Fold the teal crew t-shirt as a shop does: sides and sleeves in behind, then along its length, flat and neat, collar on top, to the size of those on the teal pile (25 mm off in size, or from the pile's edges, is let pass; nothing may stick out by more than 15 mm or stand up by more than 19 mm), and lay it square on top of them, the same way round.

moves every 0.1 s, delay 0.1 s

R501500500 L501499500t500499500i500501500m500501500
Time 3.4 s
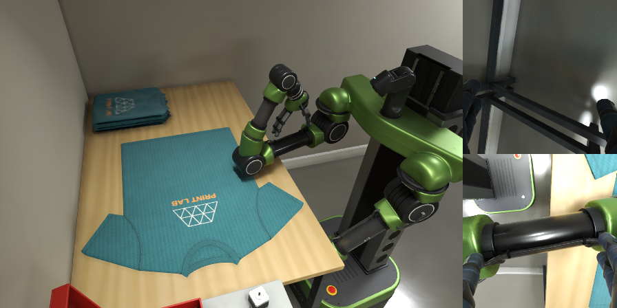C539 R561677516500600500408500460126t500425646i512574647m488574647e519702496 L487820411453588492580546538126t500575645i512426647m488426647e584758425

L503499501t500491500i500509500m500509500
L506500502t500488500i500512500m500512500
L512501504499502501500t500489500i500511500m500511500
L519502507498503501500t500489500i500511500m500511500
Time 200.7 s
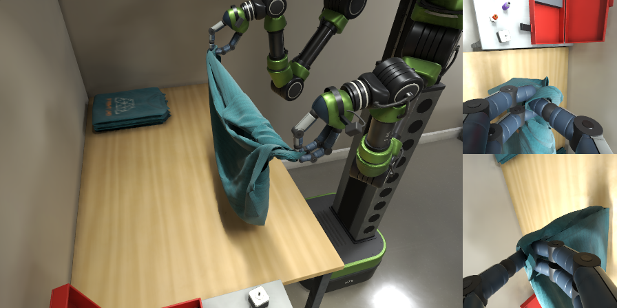C539 R489606526445581480581557510002t500480643i512499644m488498644e557652555 L539605391445581480419442489000t500496642i512487643m488495646e604650432

hold
hold
hold
hold
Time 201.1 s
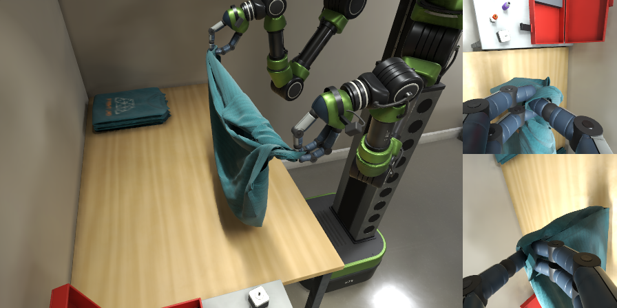C539 R489606526445581480581557510002t500480643i512499644m488498644e557652555 L539605391445581480419442489000t500496642i512487643m488495646e604650432

hold
hold
hold
hold
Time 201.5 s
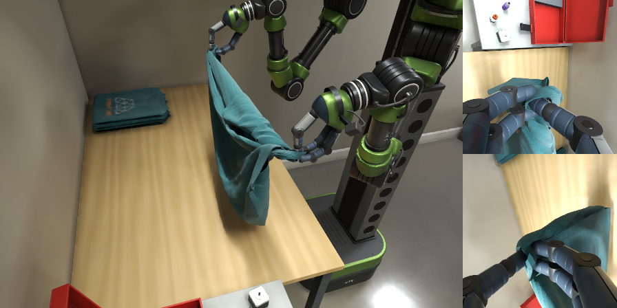C539 R489606526445581480581557510002t500480643i512499644m488498644e557652555 L539605391445581480419442489000t500496642i512487643m488495646e604650432

hold
hold
hold
hold
hold
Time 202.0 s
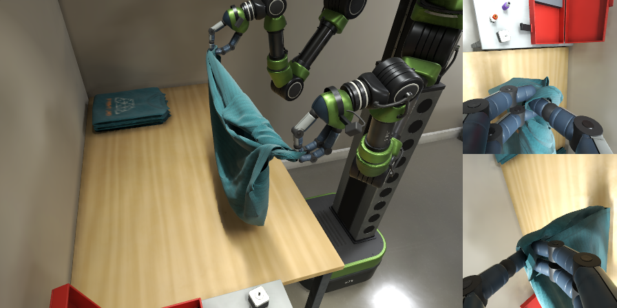C539 R489606526445581480581557510002t500480643i512499644m488498644e557652555 L539605391445581480419442489000t500496642i512487643m488495646e604650432

hold
hold
hold
hold
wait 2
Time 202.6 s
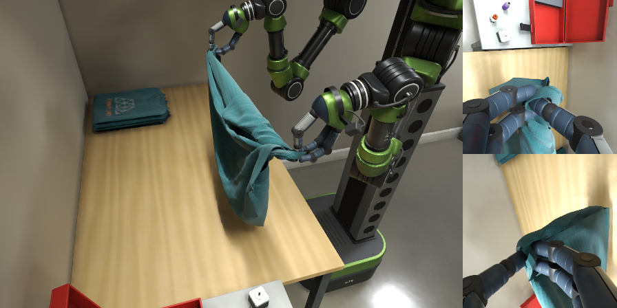C539 R489606526445581480581557510002t500480643i512499644m488498644e557652555 L539605391445581480419442489000t500496642i512487643m488495646e604650432

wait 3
R501501502 L500500502
R501503502 L500502502500500499500
R500506502501501499500 L498506502500500498500
R500509502501501498500 L497509501501501497500
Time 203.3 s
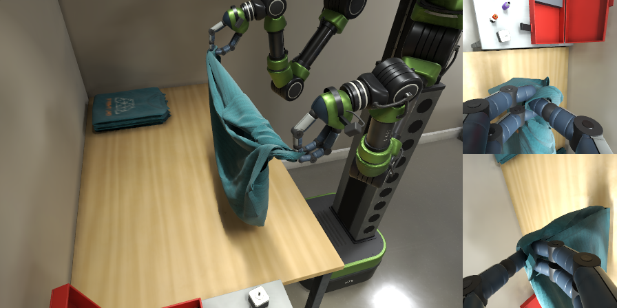C539 R489606526445581480581557510002t500480643i512499644m488498644e557652555 L538606391445581480419443489000t500496642i512487643m488495646e604650432

R499514502502501497500 L494514501501501497500
R498518502502501496500 L492518500502501496500
R496521502503502495500 L490521500502501495500
R495523502503502495500 L489523500502502495500
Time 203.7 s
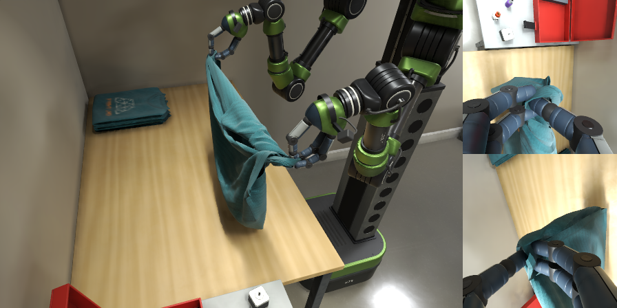C539 R488612526449584482584553511002t500480643i512499644m488498644e559654556 L536612391449584482416447489000t500496642i512487643m488495646e603651434

R493524502502501496500 L487524499502501495500
R493525502502500496500 L486525499501500496500
R491525501501499496500 L485524498501499496500
R490524500501499497500 L484524498501499497500
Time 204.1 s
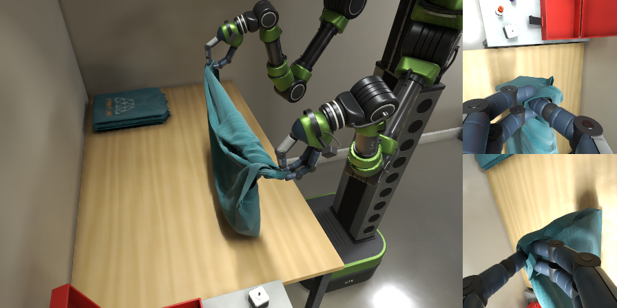C539 R486620526453587485587549511002t500480643i512499644m488498644e561656558 L532620390453587485413452489000t500496642i512487643m488495646e603652437

R488524499501499497500 L483524497501499497500
R487524499502499497500 L482525497501498497500
R485525498502499497500 L481524496501498497500
R483525497501499497500 L480524496501498497500
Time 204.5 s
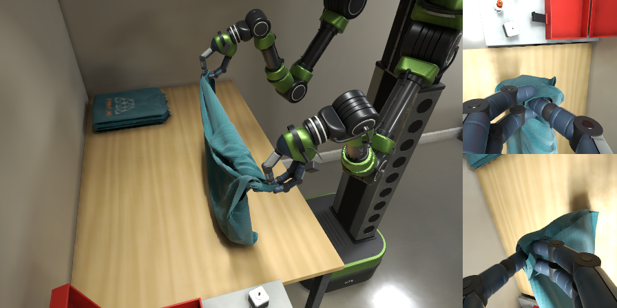C539 R482629525457589486589544513002t500480643i512499644m488498644e563658561 L526629389457589486411456487000t500496642i512488643m488495646e602654440

R481525497501499497500 L479524495502499497500
R479524496501499497500 L478524495502499497500
R478524495501499497500 L477524494501499497500
R477524494501498497500 L477524494501498497500
